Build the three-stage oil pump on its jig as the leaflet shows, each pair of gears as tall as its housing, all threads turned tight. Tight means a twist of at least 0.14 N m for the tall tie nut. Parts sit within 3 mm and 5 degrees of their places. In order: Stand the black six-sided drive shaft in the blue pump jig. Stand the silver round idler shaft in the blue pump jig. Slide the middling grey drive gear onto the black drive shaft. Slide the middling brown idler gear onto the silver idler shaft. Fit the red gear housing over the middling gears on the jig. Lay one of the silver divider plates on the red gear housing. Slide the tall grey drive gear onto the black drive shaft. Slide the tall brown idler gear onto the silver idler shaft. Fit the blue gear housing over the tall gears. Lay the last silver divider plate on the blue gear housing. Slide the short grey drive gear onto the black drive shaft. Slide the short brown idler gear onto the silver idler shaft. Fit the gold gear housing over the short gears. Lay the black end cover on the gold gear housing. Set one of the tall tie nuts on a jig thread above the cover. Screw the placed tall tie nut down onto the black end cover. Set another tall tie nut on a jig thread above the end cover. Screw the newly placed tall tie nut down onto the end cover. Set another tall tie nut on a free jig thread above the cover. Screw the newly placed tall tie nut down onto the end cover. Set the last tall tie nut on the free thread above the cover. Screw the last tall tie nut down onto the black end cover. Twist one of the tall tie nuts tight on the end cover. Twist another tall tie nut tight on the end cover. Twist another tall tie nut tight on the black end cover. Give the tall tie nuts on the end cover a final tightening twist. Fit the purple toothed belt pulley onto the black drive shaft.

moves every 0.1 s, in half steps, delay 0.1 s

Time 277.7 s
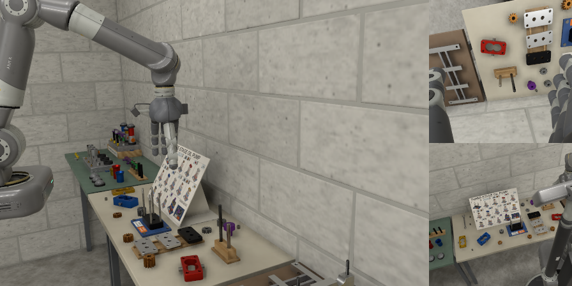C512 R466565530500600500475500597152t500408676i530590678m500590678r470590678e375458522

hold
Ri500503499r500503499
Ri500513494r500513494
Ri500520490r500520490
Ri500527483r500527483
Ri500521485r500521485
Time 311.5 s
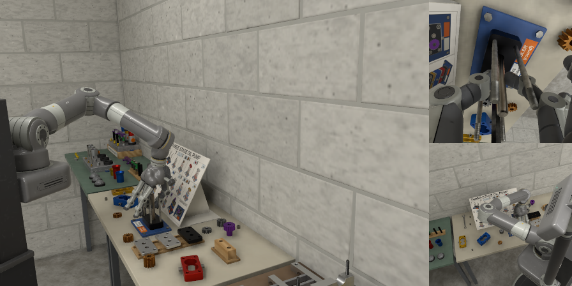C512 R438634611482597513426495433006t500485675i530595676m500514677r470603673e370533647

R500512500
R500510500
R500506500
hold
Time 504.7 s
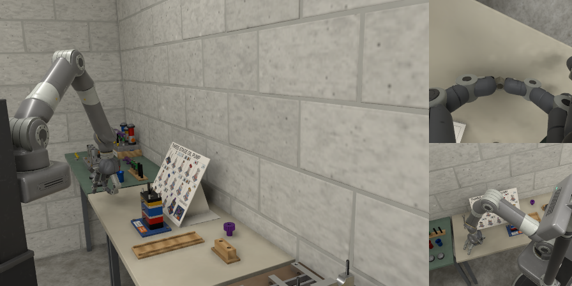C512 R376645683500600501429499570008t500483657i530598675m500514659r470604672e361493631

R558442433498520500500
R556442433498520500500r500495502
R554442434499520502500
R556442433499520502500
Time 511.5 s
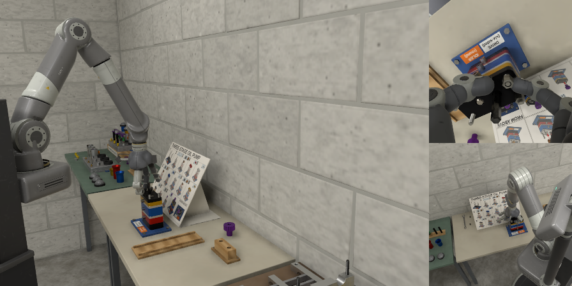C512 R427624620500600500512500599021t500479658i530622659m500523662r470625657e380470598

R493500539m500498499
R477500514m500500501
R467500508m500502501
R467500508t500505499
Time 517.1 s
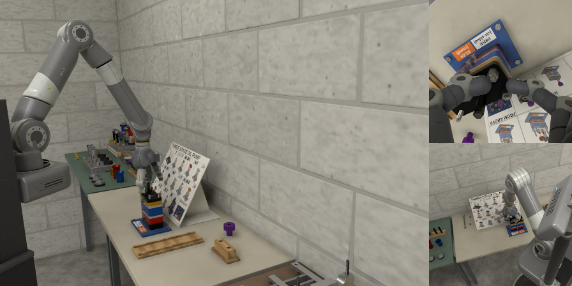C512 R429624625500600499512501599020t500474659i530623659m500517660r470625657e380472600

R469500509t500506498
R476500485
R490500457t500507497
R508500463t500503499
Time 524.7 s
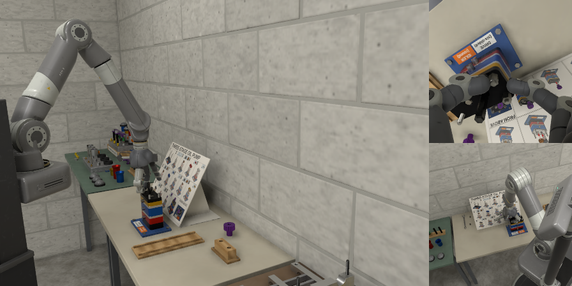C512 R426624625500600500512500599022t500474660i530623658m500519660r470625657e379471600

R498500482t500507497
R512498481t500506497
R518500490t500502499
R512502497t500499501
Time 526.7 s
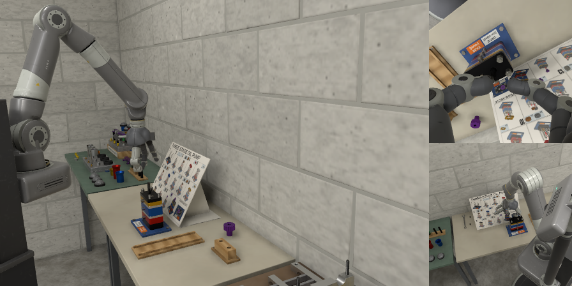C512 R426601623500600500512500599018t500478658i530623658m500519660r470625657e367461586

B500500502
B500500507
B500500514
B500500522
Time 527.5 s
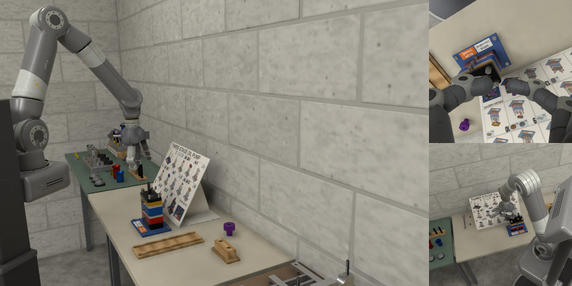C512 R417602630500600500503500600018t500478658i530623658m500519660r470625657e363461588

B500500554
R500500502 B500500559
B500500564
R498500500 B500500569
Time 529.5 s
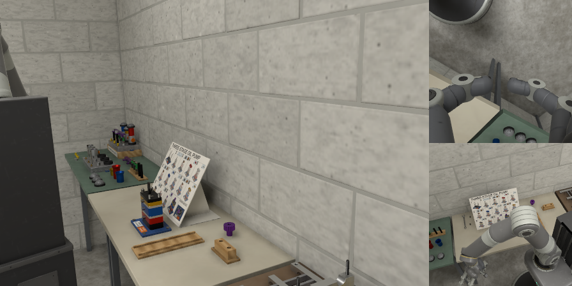C512 R295602650500600500412500548018t500478658i530623658m500519660r470625657e309461583

B500500545
B500500539
R501500502 B500500532
B500500525
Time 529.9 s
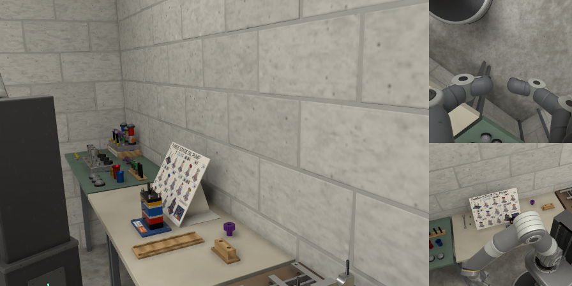C512 R280602643500600500406500535018t500478658i530623658m500519660r470625657e303461578

B500500518
B500500511
R503500501
B501500496
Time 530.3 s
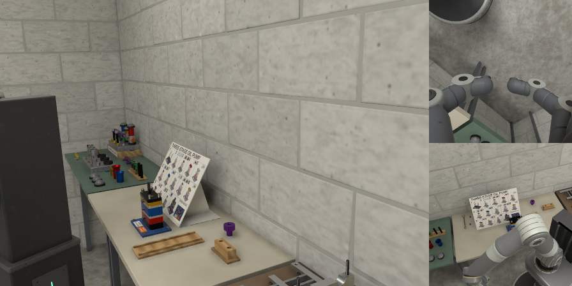C512 R274602639500600500404500529018t500478658i530623658m500519660r470625657e301461576

B503500487
B506500477
B509500469
R501500502 B511500462
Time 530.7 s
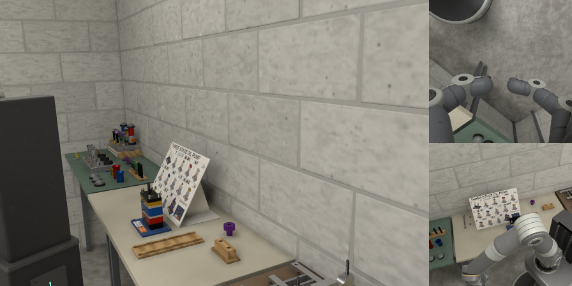C512 R277602642500600500405500532018t500478658i530623658m500519660r470625657e301461578

B513500455
B516500448
B518500441
R501500502 B519499435
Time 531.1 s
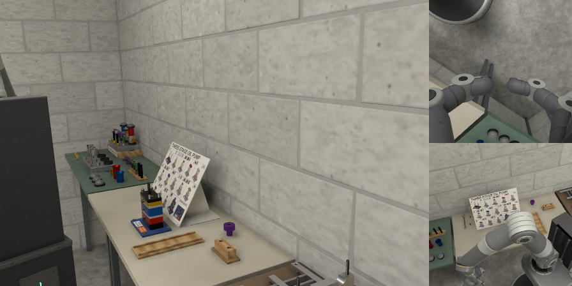C512 R287601654500600500411500545018t500478658i530623658m500519660r470625657e302461587

B520499430
B521499427
B522499423
B523498420
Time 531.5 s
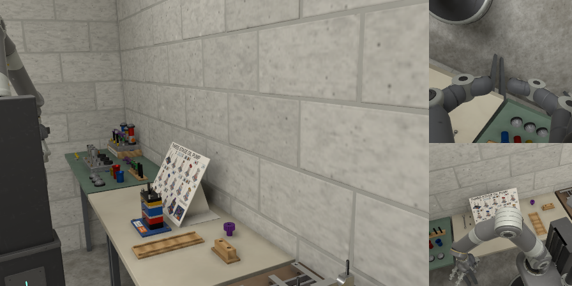C512 R303601667500600500420500560018t500478658i530623658m500519660r470625657e306461600

B524498418
B524498419
B524498420
B523498421
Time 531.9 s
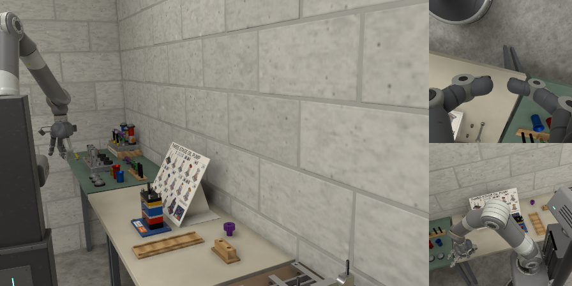C512 R331601681500600500440500580018t500478658i530623658m500519660r470625657e314461614

B523498423
B522498426
B521498431
B519499436
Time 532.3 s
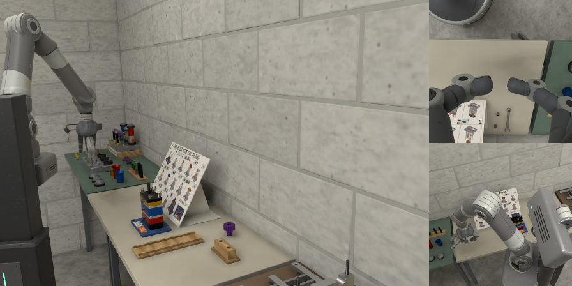C512 R357601687500600500461500592018t500478658i530623658m500519660r470625657e326461626

B518499441
B516499446
B514499453
B511499461
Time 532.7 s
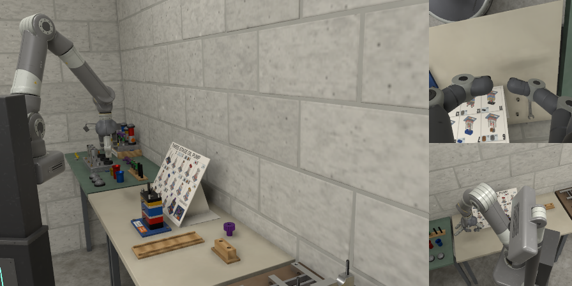C512 R378601687500600500479500598018t500478658i530623658m500519660r470625657e336461633

R498500500 B509499468
B507499476
B505499485
R498500500 B502499493
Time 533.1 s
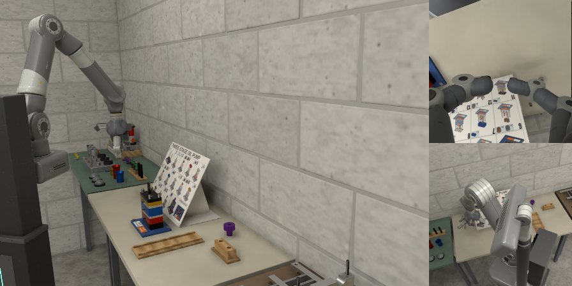C512 R390602685500600500489500599018t500478658i530623658m500519660r470625657e342461635

hold
hold
hold
hold
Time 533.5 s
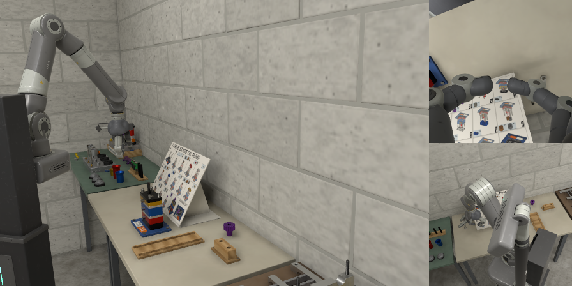C512 R391602684500600500490500600018t500478658i530623658m500519660r470625657e343461636

R510502510502506500500t500498500m500503500
R522506524502512498500t500497500
R536522536502520498500m500503500
R546536546504526498500
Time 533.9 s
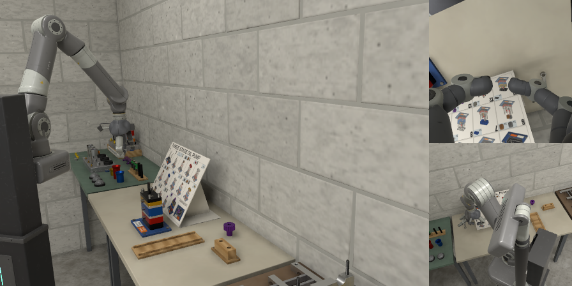C512 R393602687501600501495499600021t500477658i530623658m500521660r470625657e343462638

R552546554506528496500
R554552556506530494500
R554556558506530494500
R554556558506530494500
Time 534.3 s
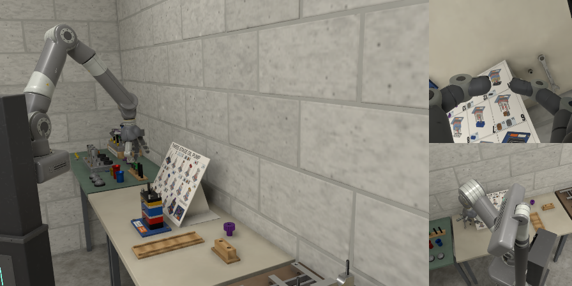C512 R405612698503600503517497599024t500475658i530623658m500522660r470625657e349471653

R554556558506532494500
R554556558506532492500
R554556558506530492500
R550558554506528492500
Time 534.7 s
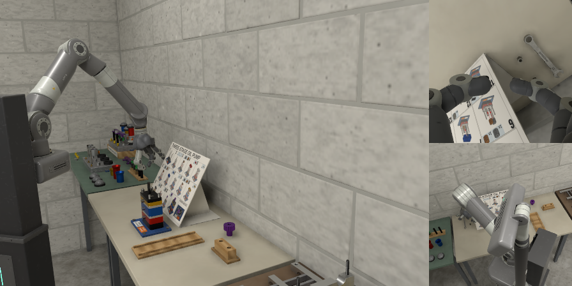C512 R417625711508600504540493591024t500475658i530623658m500522660r470625657e355485668

R544564544504524494500
R534568536504518496500
R520570522502512496500
R510566510e508550526
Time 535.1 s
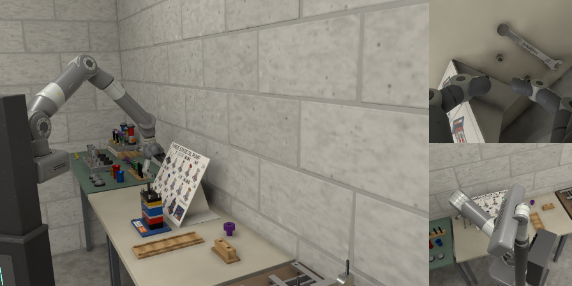C512 R427639721512599504556489582024t500475658i530623658m500523660r470625657e360501679

R502540504
R500510502502500498500
R500498500
hold
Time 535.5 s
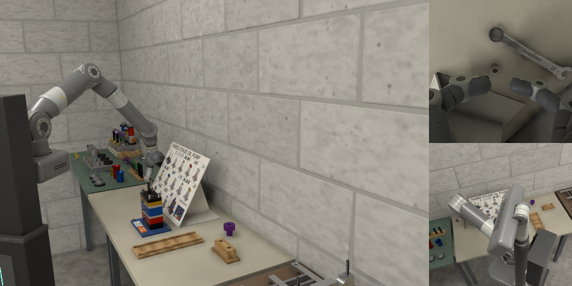C512 R428648723514599504558488581024t500475658i530623658m500523660r470625657e361508682

hold
R500492500500506500500
R500486498498514500500
R498488498496520500500
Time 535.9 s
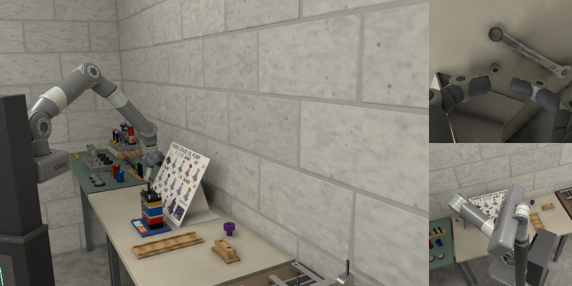C512 R428648722514599504559488580024t500475658i530623658m500523660r470625657e360508682

R500496500496526500500
R500502500496530502500
R500504498496532502500
R502506498494532502500
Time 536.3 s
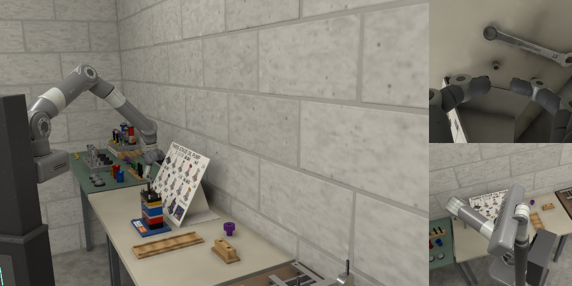C512 R428646722514599499574491567024t500475658i530623658m500523660r470625657e356511685

R500506500494532502500
R500508500496532502500
R500506498496532502500
R500506496496530502500
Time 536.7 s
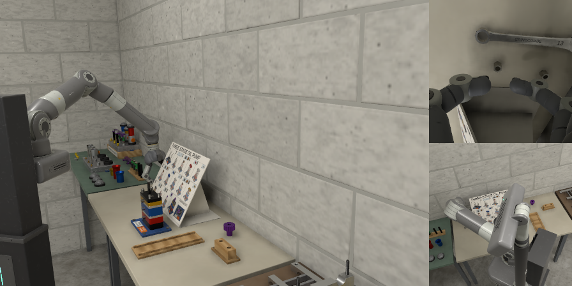C512 R428648722511599492588494546024t500475658i530623658m500523660r470625657e354517689

R500504498498524502500
R502502500498514502500
hold
hold
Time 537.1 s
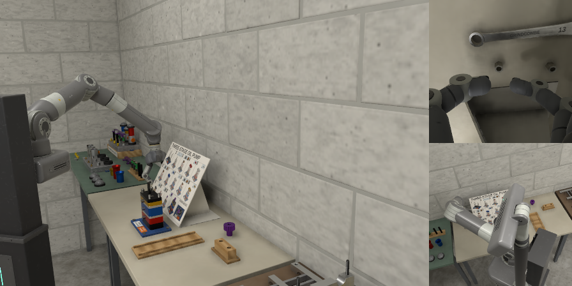C512 R428648721507599488595497530024t500475658i530623658m500523660r470625657e354521690

hold
R498516502500496500500
R498530502
R500536500500496500500
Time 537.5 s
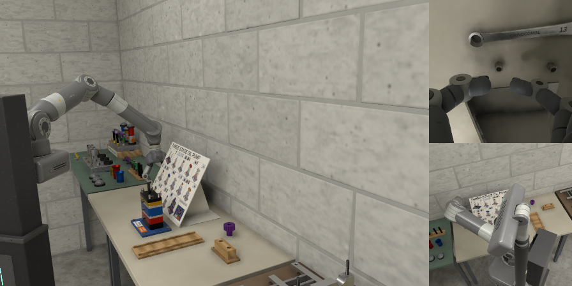C512 R428650721507599487595497531024t500475658i530623658m500523660r470625657e354522690

R502534500
R500528498
R500520500
R500512500
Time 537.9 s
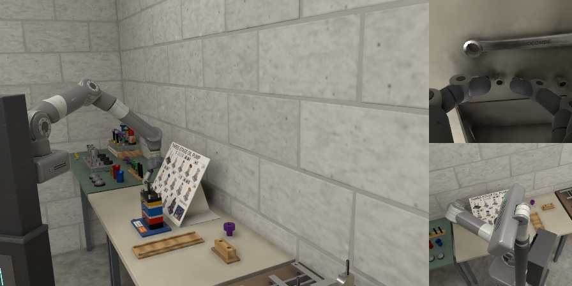C512 R428657721507599487595497532024t500475658i530623658m500523660r470625657e356527691

hold
hold
Rt500505501i500501499m500496500
Rm500495500
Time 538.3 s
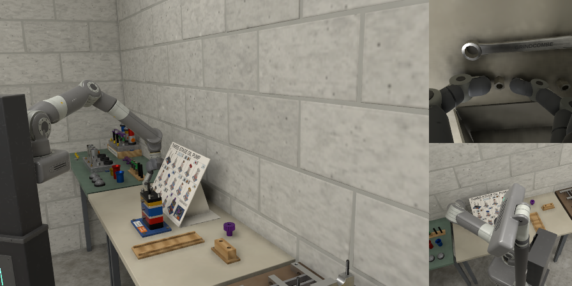C512 R428659721507599488595497532024t500476657i530623658m500522660r470625657e356528691

Rt500505501m500495500
Ri500502498m500495500
Rt500503500m500495500
Rm500495500
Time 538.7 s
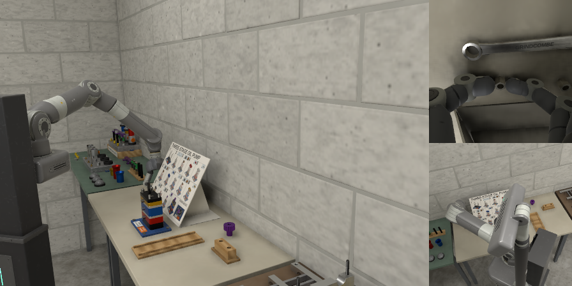C512 R428659721507599488595497532012t500481658i530622659m500516660r470625657e356528691

Rt500499500m500499499
R500502500t500500499i500501499m500497498r500497502
Rt500503498i500498502m500493496r500493506
Rt500504498i500494505m500491496r500493506
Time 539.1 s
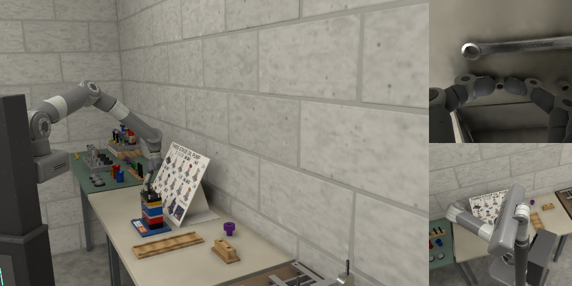C512 R428659721507599488595497532010t500481657i530621660m500515660r470623658e356528691

Ri500491507m500492496r500492506
R500500500500498500500t500505498i500490508m500492496r500492506
Rr500492506
Rt500506498i500491506r500492505
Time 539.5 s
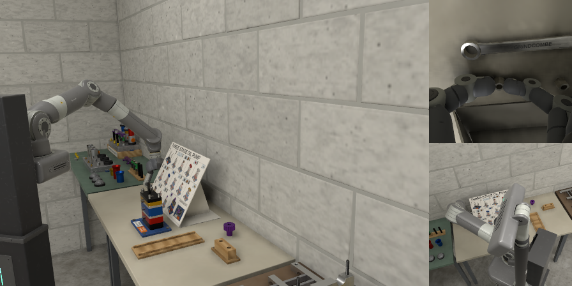C512 R428658721509599488594496533008t500481657i530617663m500513659r470613666e356528691

Ri500491506r500492505
R494500498r500492505
R482482496t500505498m500491496r500492505e482486500
R468460494498502502500i500492505r500493504
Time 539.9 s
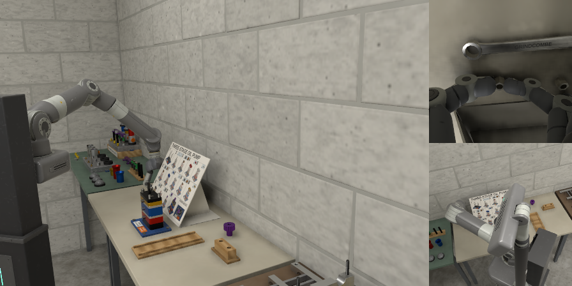C512 R427658721509599489594495533008t500482657i530613666m500513659r470604672e355527691

R452440492500502500500i500492505
R440432488i500492505
R430430486i500492504r500498501
R426430487498502498500
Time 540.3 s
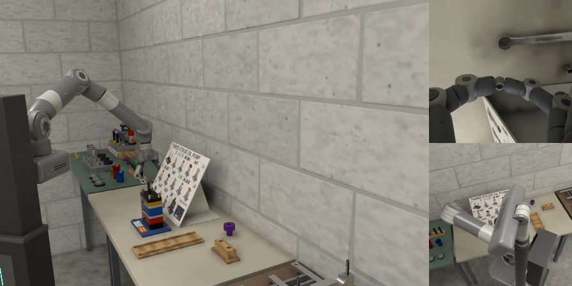C512 R416644719509599489595495532008t500482657i530603673m500513660r470598675e345515689

R426430487
R428430485500502498500i500496502
R440434476500506498500
R452438464498512500500
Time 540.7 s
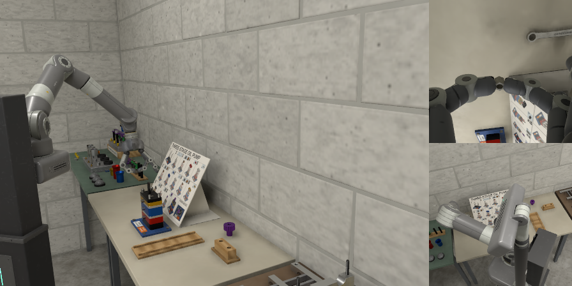C512 R400629716511599490595493530008t500482657i530597675m500513660r470597676e330499683

R474444448498520500500e462456466
R493448432498528500500e474460466
R507452420498532500500e488462466
R517454414498534500500
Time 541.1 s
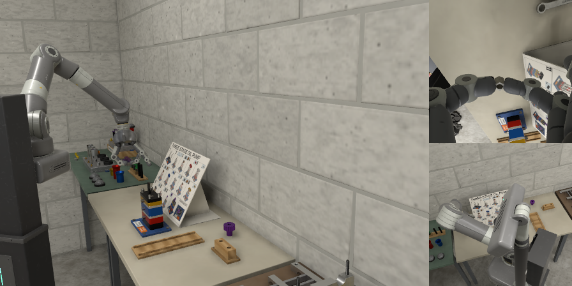C512 R395617703510599488599492513008t500482657i530595676m500513660r470597676e321488674

R521454412498536500500
R521456412498536500500
R521462414498536500500
R525468414498536500500
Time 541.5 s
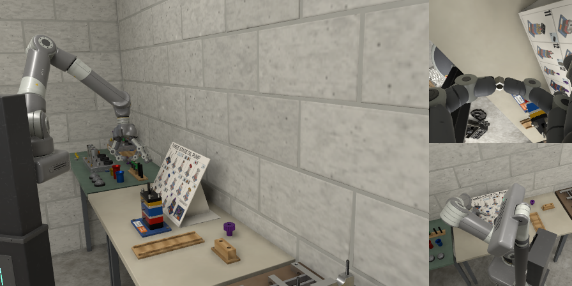C512 R399607683506599486599492486008t500482657i530595676m500513660r470597676e321479666

R533478418498536500500
R539490422498534500500
R545500424498534500500
R547504424498536500500
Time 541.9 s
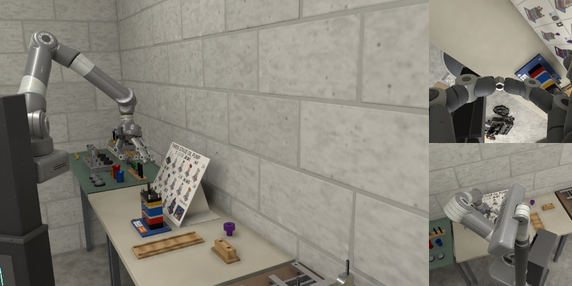C512 R406603665502599485591492460008t500482657i530595676m500513660r470597676e326476662

R547506426500536500500e548516518
R547508428500534500500
R547506426500534500500
R549506426500536500500
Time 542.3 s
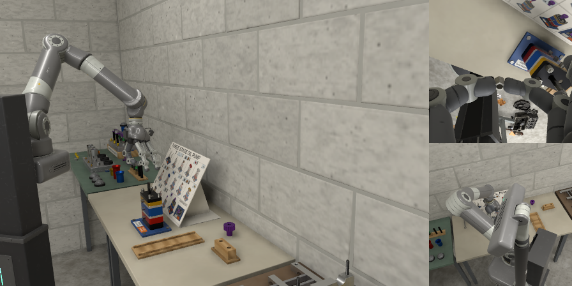C512 R415604651498599485579492439008t500482657i530595676m500513660r470597676e337479665

R547506424500536500500
R545508426500534498500
R547506426500534498500
R547506426500534500500
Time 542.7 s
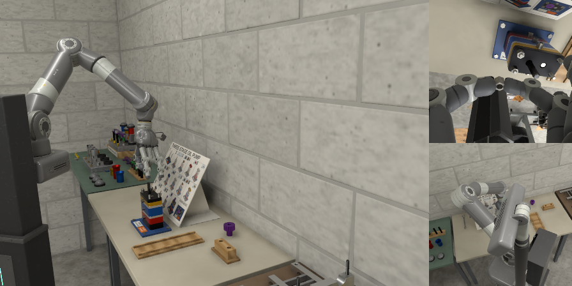C512 R427606632493599487556493418008t500482657i530595676m500513660r470597676e352482666

R547508428500534500500
R543510430500534498500
R540512436500532498500
R534516446502528498500
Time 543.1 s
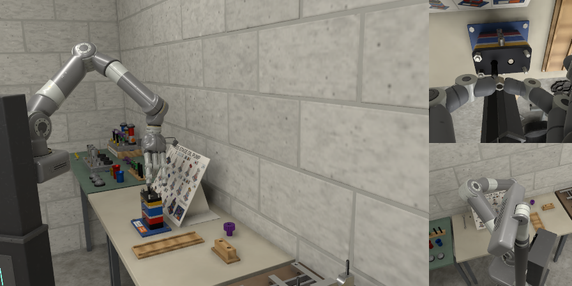C512 R438608616490599489532493406008t500482657i530595676m500513660r470597676e368488664

R526524460500522498500
R520528472500518498500
R514528482500516498500
R510526486500514498500
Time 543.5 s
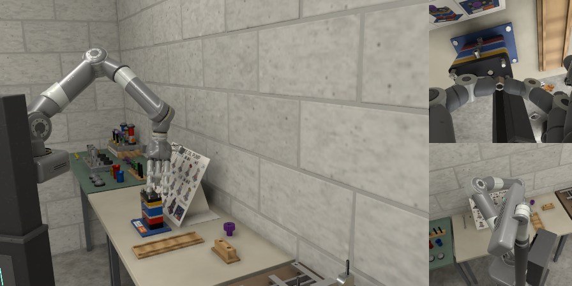C512 R443614608488599492516494401008t500482657i530595676m500513660r470597676e380494661

R506514492
hold
R498500500
hold
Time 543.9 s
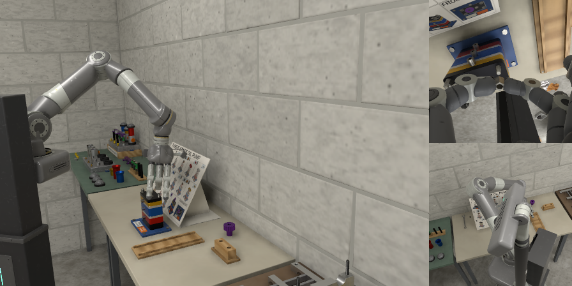C512 R444616606489599493511494401008t500482657i530595676m500513660r470597676e384497661

hold
hold
hold
R500498502
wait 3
R500510498
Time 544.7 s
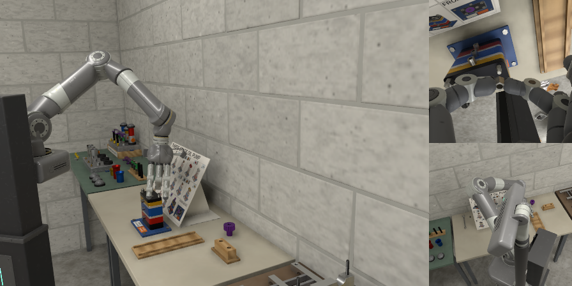C512 R444616606489599492511494401008t500482657i530595676m500513660r470597676e383497661

R500520498
R502522500
R502518500
R500512500e504514508
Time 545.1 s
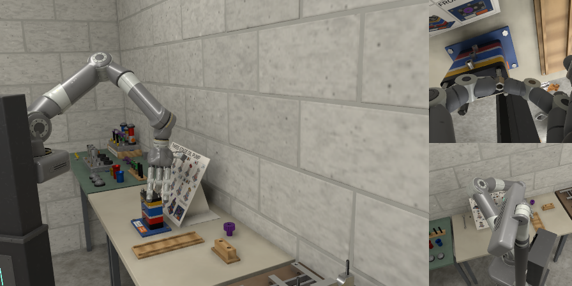C512 R444620606489599493511494401008t500482657i530595676m500513660r470597676e385499661

R500508500e502510506
R500504500
hold
hold
